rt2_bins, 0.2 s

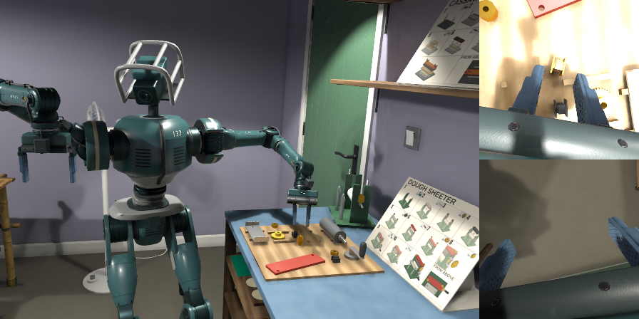R 332 -362 323, 0 -1 -100, 34 94 -1, 110. L 372 454 86, 44 -30 -85, -57 -82 -1, 36. Base. Camera 1455 -366 630, -87 44 -23, 45 89 4

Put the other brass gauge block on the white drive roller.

0 128 128 128 128 128 128 0 133 125 118 128 128 128 172 128 128 128
